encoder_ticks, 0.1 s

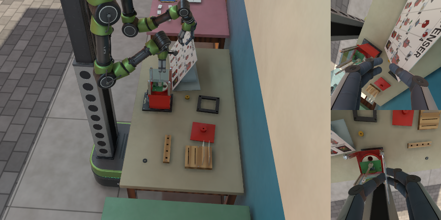R joints -28 -14 133 30 -101 127, 314 -54 339, 0 -11 -99, 2 -99 11, 0, tips 0 -7 144, 12 7 146, -12 7 146. L joints 0 -3 124 -10 -97 -152, 427 214 338, -20 -17 -97, 84 47 -26, 14, tips 0 16 145, 12 -15 146, -12 -15 146. Torso joints 827. Base. Camera 453 -1459 1538, -6 67 -74, 100 9 0
1734,1890,3562,2391,897,3495,0,0,-7,144,12,7,146,-12,7,146,2043,2010,3455,1932,947,318,14,0,16,145,12,-15,146,-12,-15,146,827,0,0,2048

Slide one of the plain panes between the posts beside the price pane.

1734,1884,3552,2390,912,3487,0,0,19,128,12,-19,131,-12,-18,131,2043,2010,3454,1932,947,318,14,0,17,145,12,-16,146,-12,-15,146,827,0,0,2048
